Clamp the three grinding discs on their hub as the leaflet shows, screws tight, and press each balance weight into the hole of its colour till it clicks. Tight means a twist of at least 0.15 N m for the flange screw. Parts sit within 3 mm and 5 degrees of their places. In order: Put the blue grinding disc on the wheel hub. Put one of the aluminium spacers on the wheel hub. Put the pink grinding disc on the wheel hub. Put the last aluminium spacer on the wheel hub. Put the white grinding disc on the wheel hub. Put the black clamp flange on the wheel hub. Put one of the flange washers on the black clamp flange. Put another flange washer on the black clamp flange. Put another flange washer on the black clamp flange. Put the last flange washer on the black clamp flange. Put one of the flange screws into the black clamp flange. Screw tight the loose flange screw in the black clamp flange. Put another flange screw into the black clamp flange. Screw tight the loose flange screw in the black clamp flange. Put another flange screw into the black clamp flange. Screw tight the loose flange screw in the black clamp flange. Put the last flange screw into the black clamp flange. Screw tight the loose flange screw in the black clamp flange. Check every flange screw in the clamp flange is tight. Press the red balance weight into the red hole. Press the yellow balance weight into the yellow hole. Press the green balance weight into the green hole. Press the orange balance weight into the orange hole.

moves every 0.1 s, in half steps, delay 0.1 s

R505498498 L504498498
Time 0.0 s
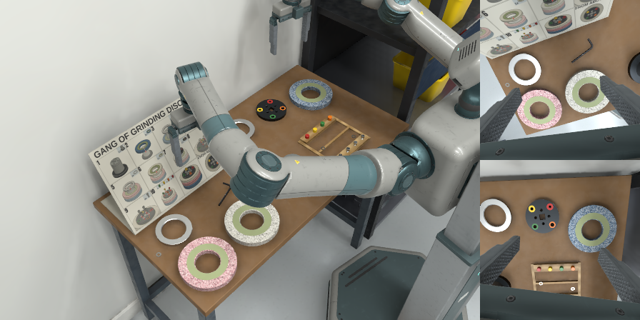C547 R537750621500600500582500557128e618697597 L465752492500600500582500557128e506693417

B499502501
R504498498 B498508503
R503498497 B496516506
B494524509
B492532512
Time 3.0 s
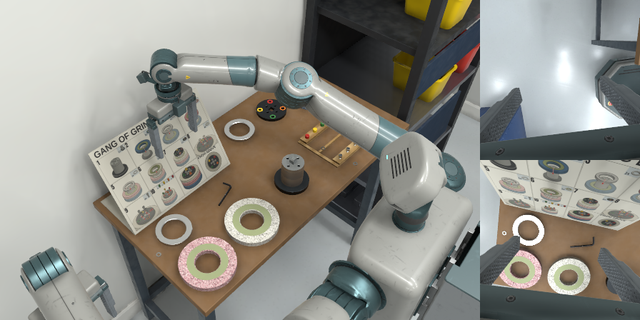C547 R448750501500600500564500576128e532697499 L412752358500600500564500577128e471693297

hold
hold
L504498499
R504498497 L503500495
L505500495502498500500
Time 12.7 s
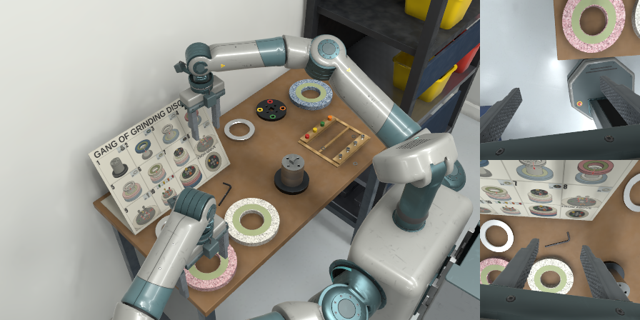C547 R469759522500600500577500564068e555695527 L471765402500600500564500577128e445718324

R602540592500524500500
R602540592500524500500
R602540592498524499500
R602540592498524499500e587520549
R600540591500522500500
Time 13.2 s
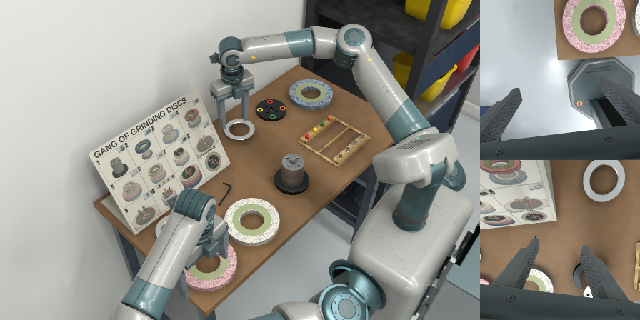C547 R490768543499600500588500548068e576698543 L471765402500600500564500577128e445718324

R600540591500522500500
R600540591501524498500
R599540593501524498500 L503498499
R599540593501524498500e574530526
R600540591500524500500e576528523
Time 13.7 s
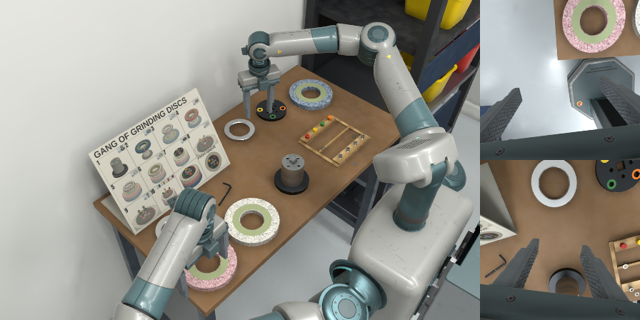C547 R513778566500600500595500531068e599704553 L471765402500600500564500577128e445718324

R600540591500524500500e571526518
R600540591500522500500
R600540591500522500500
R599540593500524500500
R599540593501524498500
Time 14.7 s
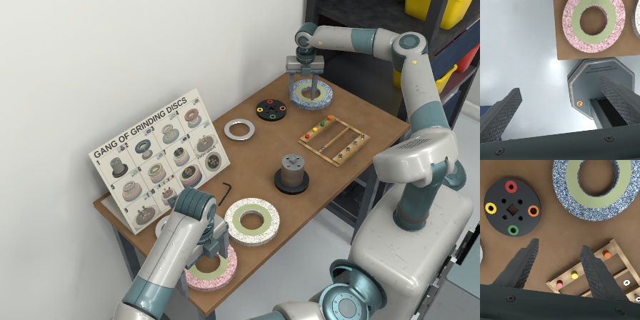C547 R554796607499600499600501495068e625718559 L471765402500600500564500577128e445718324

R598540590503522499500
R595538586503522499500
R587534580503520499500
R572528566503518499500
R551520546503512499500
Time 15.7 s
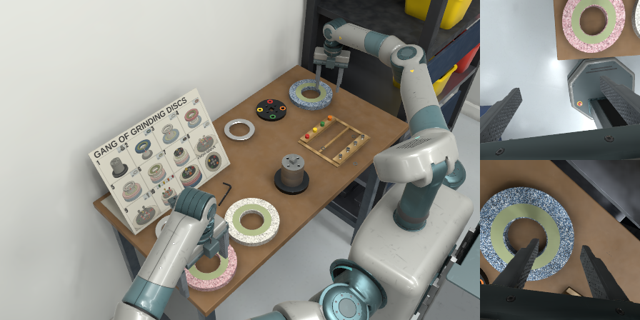C547 R579808631500600500597500475068e625727560 L471765402500600500564500577128e445718324

hold
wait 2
R500494496
R501494494
hold
hold
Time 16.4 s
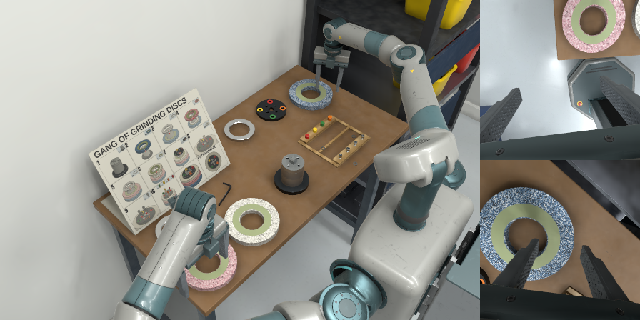C547 R579807631500600500597500474068e625727560 L471765402500600500564500577128e445718324

hold
R499512497
R499528497e489512499
R499542497e487516500
R499546497
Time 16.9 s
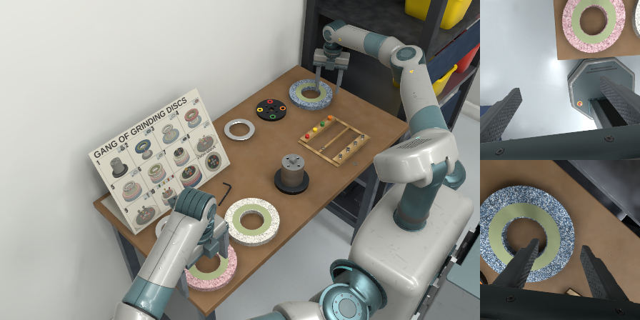C547 R579810631500600500597500474068e625728560 L471765402500600500564500577128e445718324

R499540497
R502532496
R501518498
hold
hold
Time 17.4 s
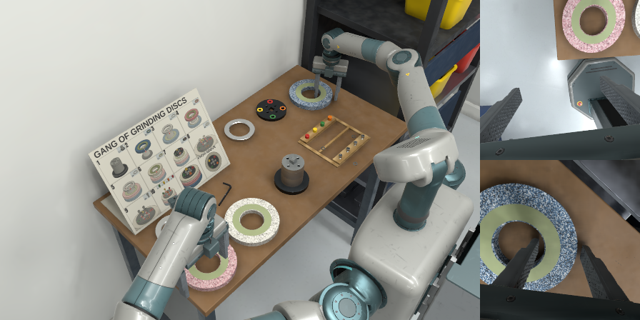C547 R579818631500600500597500474068e624732561 L471765402500600500564500577128e445718324

R500496496502500501460
R500496496502500501460
R502496496500500500460
R501496498500500500490
R501496498500500500490
R501496498500500500490
hold
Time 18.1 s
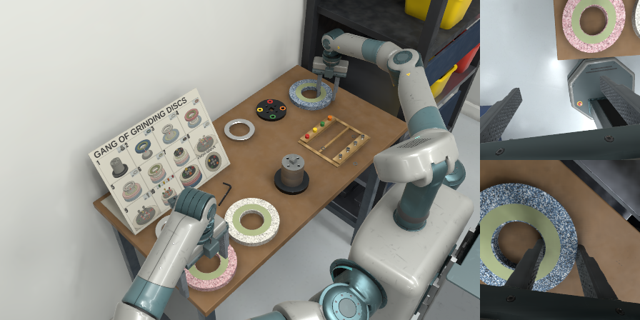C547 R579818631500600500597500474051e624731561 L471765402500600500564500577128e445718324

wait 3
R500472496
R500448491500500500500
R495418466502496501500
R490402435503494504500
R489392407502490505500
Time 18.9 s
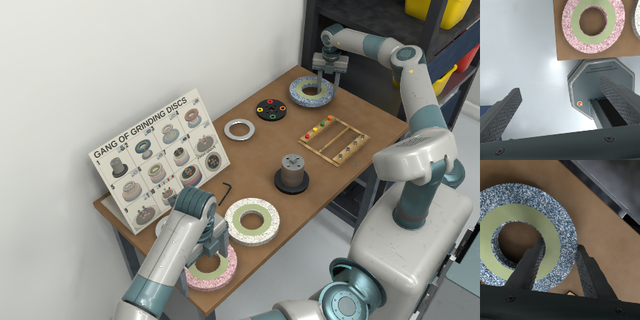C547 R579811629502600500597498476051e626728561 L471765403500600500564500577128e445718324

R490396396500490504500
R488404391498490504500
R485416387498490504500
R485428380498490504500
R485438374500488504500
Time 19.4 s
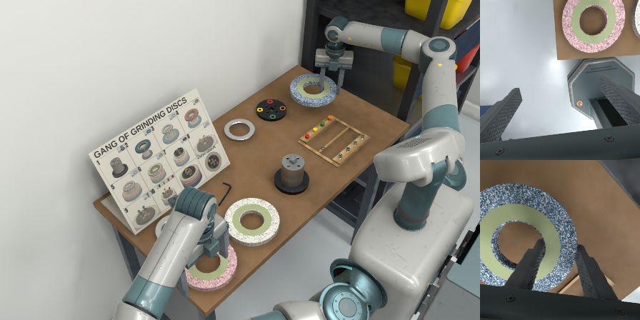C547 R577792606502600501599498483051e644718557 L471765402500600500564500577128e445718324

R486450368498488504500
R485462365498488504500
R484476364498490504500
R484486364498490504500
R483492361498490504500
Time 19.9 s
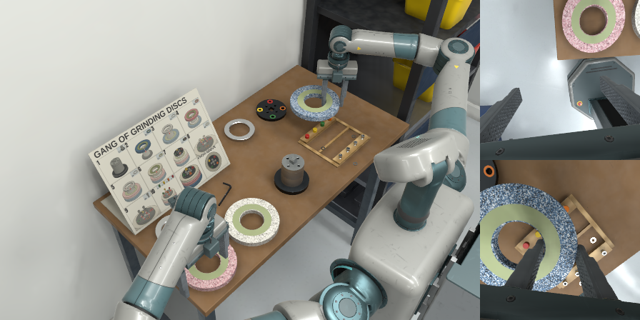C547 R574784576502600501600498492051e656718553 L471765402500600500564500577128e445718324

R485492362497490505500
R483492361497490505500e504496497
R480492362498490504500e493486501
R470492364498488504500e470474505
R460494367498488504500e450468510
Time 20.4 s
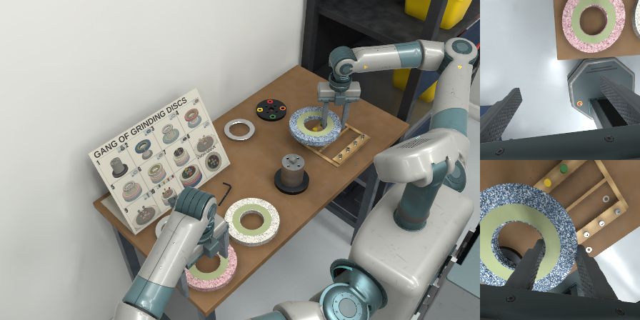C547 R572784550502600501600498499051e656717553 L472765402500600500564500577128e445718324

R445494374498488504500e426460514
R434494379498488504500e405454515
R421494386496488503500e388448513
R412494395497490505500e372448505
R406496398497490505500e363454500
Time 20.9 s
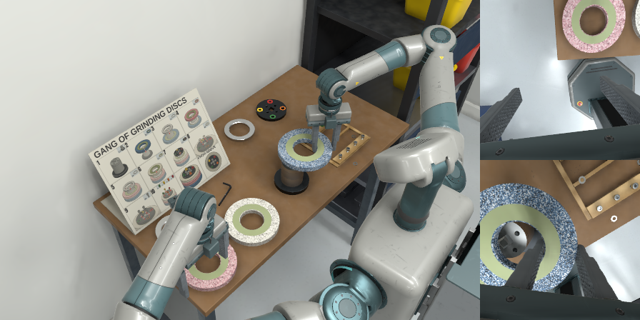C547 R557784522502600501600498508051e633705555 L471765402500600500564500577128e445718324

R401498403497490505500e358460493
R400508405498488504500e351474489
R401520407498488504500e352486483
R407540410497488505500e355504481
R413554416497488505500e361518477
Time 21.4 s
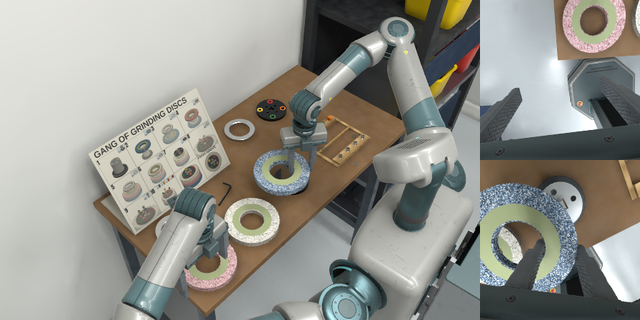C547 R539787504503600501599497516051e606699553 L471765402500600500564500577128e445718324

R421570422497490505500e369534476
R426580429497490505500e377546473
R432584434497490505500e388554473
R439580442497490505500e404558474
R454564454497492505500e429550480
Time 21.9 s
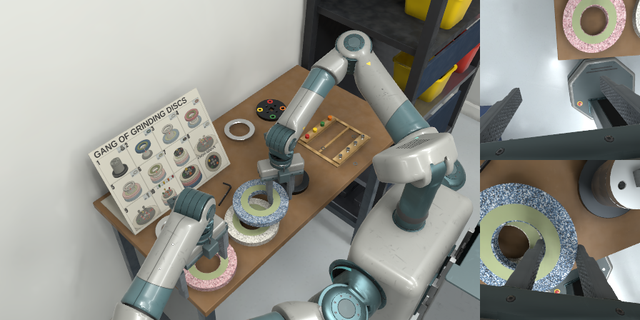C547 R521806487502600501597497524051e573708545 L471765402500600500564500577128e445718324

R469544469e454536485
R481528479497496505500e476526495
R490520488e487520498
R498520495e493520501
R501522498e487518495
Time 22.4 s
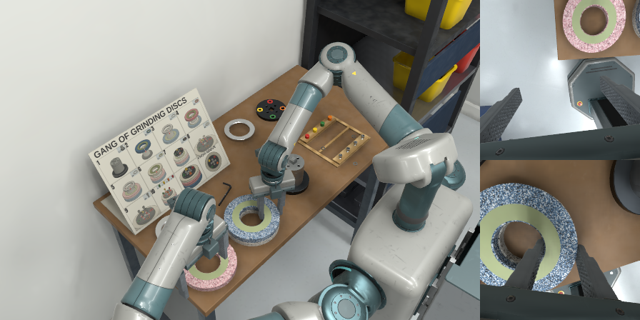C547 R517813482500600500597500526051e566713543 L471765402500600500564500577128e445718324

R501528498500500500500e489524499
R503536499e489524499
hold
hold
hold
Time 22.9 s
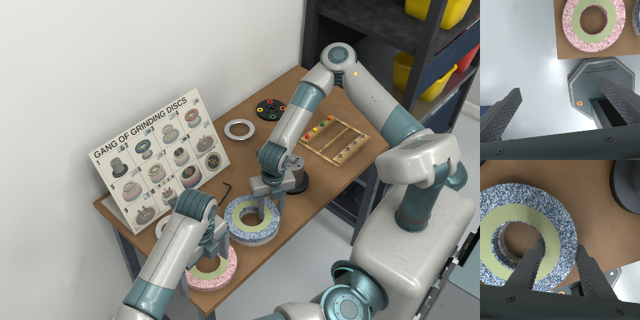C547 R517813482499600501597500526051e566713543 L472765402500600500564500577128e445718325

R499496502500500500500
hold
hold
hold
hold
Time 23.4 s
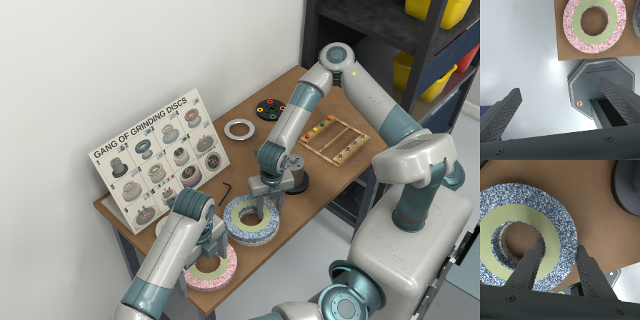C547 R516813483500600501596500526051e566713543 L471765402500600500564500577128e445718324

hold
hold
hold
R503494499
hold
hold
hold
R503494499
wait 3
R503498499500500500515
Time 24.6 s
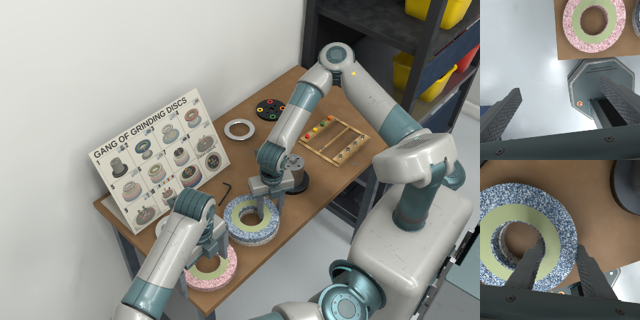C547 R516813483500600501597500526051e566712543 L471765402500600500564500577128e445718324

hold
hold
R504506500
R505508498499498502500
R505498498
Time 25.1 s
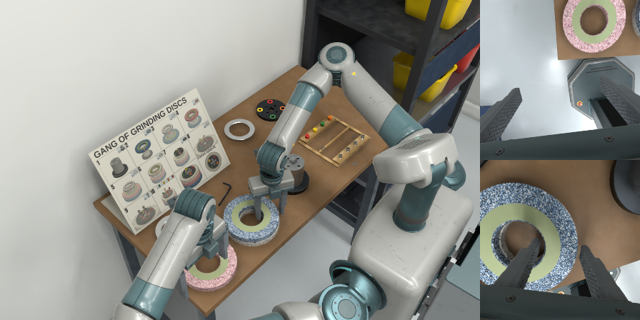C547 R516813483500600501597499526066e566712542 L471765402500600500564500577128e445718324

R504482497
R503478499
R503484499
hold
hold
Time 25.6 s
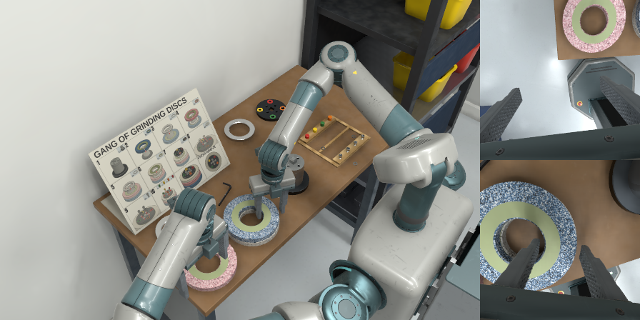C547 R516811482500600500596500527066e566711543 L471765402500600500564500577128e445718324

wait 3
R505500503
hold
R505502503
hold
hold
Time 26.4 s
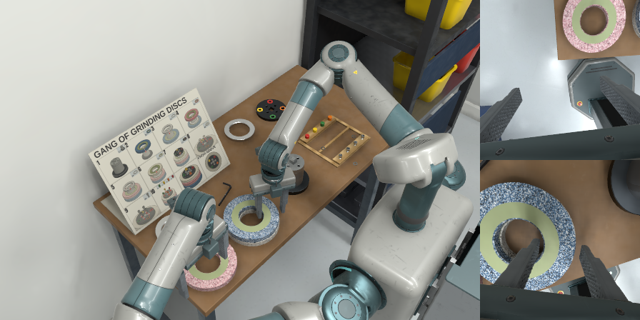C547 R517811483500600500596500527066e567711543 L471765402500600500564500577128e445718324

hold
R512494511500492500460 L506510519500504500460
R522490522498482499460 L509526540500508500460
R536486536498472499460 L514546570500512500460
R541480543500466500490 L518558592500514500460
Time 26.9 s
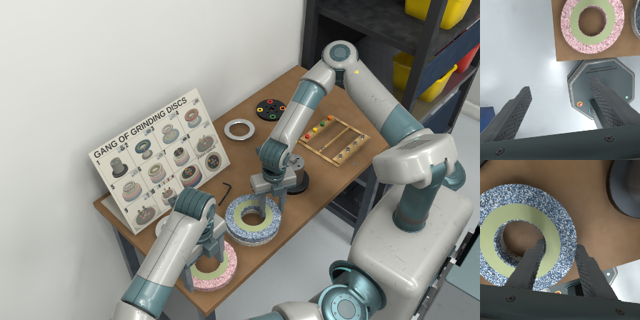C547 R518811484500600500595500531051e569712544 L471767404500600500566500575088e444718327

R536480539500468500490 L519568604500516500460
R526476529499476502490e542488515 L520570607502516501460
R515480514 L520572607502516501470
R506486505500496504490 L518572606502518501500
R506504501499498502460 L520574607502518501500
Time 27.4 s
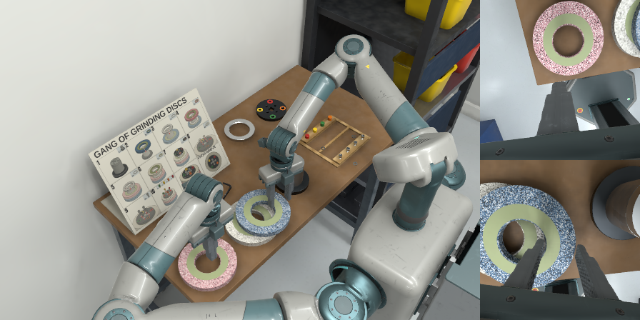C547 R524808492501600500587499549052e579710549 L474781426500600499574500568000e438723351

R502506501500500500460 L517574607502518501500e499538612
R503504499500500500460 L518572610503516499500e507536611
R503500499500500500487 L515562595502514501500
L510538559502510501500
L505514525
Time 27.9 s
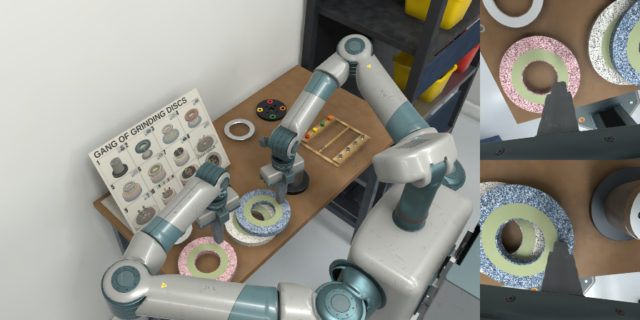C547 R525808492500600500587500550000e579710549 L477797449501600499582500558000e437730375

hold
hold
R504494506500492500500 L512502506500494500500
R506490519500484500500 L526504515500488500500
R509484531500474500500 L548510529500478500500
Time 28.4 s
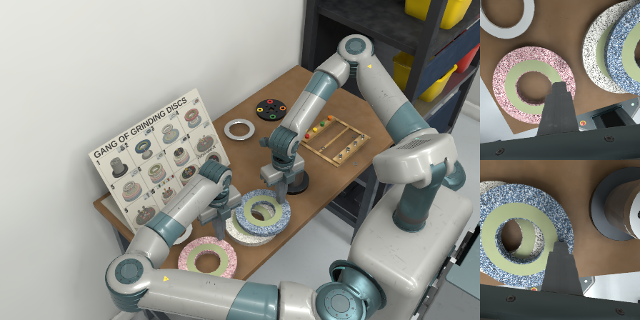C547 R525808492500600500585500552000e581710550 L479800453500600499582500557000e438732381

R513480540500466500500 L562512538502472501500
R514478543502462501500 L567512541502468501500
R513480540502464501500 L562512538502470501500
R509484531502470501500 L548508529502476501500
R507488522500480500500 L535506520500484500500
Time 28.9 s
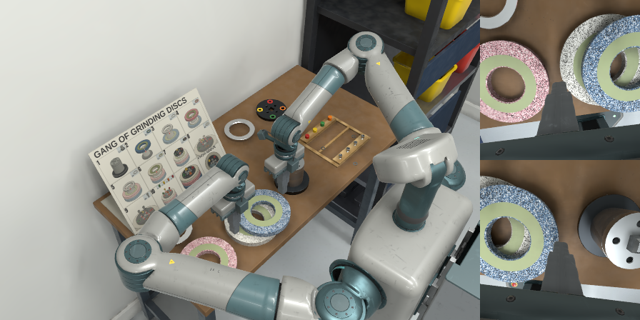C547 R527804501500600500570500572000e590710553 L491802461500600500569501573000e441733394

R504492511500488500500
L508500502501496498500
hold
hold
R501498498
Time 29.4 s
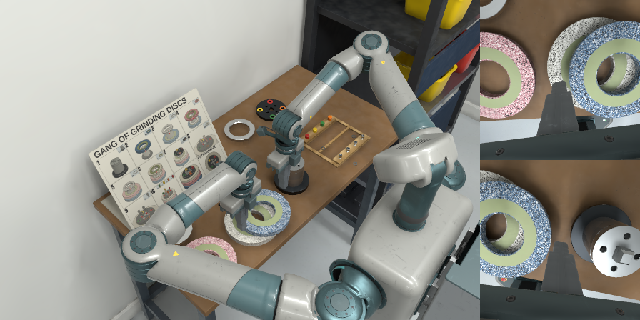C547 R527803503500600500564500577000e591710553 L494803464500600500564500577000e442734397

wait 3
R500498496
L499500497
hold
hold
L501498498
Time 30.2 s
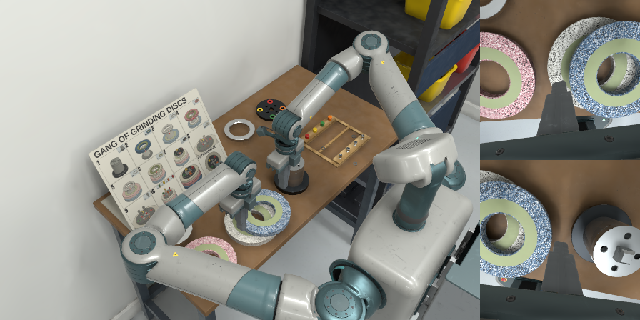C547 R527803503500600500564500577000e591710553 L494803463500600500564500577000e442734396

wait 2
R500516500e490504497 L504516500
R498536499e485514499 L505534503
R500550500e485530504 L504548502
R498550499e483534503 L502548501
R496536494e480526499 L507536504
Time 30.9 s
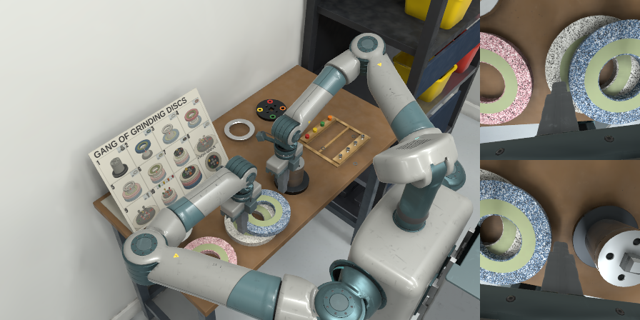C547 R527809503500600500564500577000e590712553 L494809464500600500564500577000e442737397

R491520487e479518498 L513520509
R488506483e476510495 L515506514
R487500482e475504492 L515502514
R488500483 L515502514
R488500483
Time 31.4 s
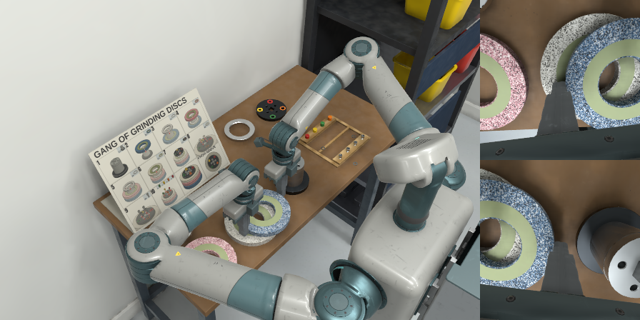C547 R526813502501600501565498576000e586715553 L495813465499600498564502577000e443740400

hold
hold
R488478483 L513478513
R488452483 L513452513
R488416483 L515418514506502496500e503448504
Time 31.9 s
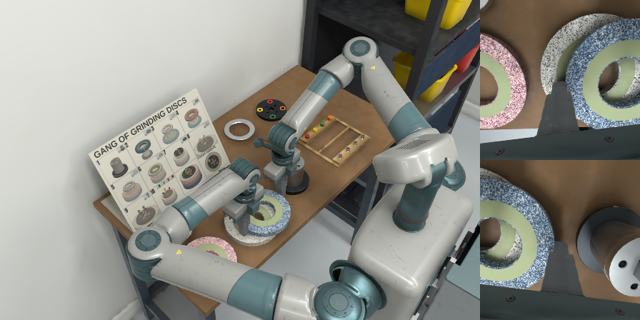C547 R526811502502600502564497576000e585713552 L495811465498600497564503577000e443738401

R490392484 L518394514
R498386495 L527386522
R507394508e552452499 L536392539
R523416534e575466507 L552416562
R537438555 L567440585
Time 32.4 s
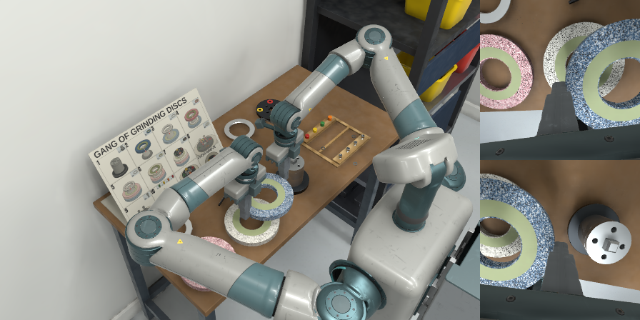C547 R529791506502600503564496577000e595702552 L497790469498600497564504577000e446724405

R548462569 L578464598
R553476576 L583478602
R555486577 L584486603
R554490575e599530512 L583488602
R552492574e593528507 L581490601
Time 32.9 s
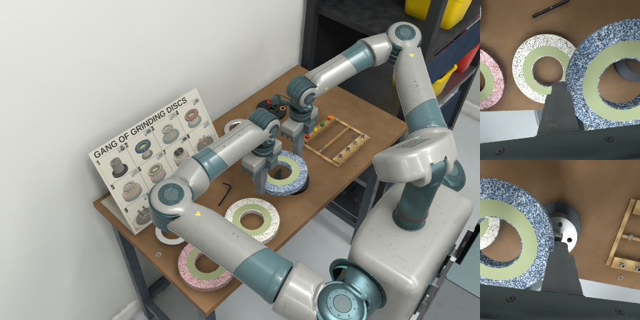C547 R541787523502600502564497577000e614705556 L509787487498600496564504577000e455722422

R548492569e586524503 L577492595
R535492551 L566494578
R520496531 L552498558
R508506511 L537506537
R498516499 L528516525
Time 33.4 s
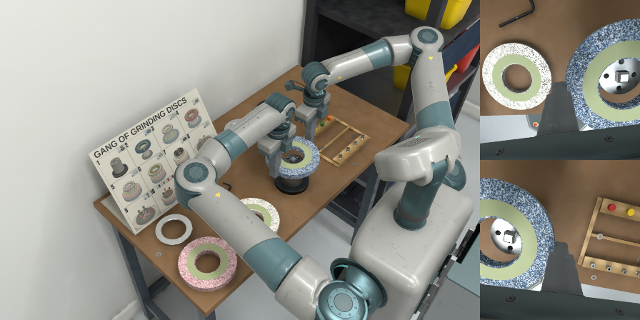C547 R551787539502600502564497577000e631710557 L520787502498600496564504577000e468722437

R494520490 L522520518
R491518487 L520518514
L519508512
hold
hold
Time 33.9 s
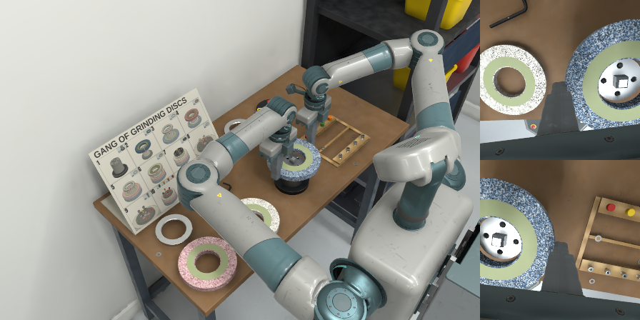C547 R552792540502600502564497576000e633713557 L521792503498600497564504577000e469725439

hold
R486500484 L517498511
R486508484 L517506511
R486516484 L517516511
R486522484 L517524511
R487536482 L517536511e499526502
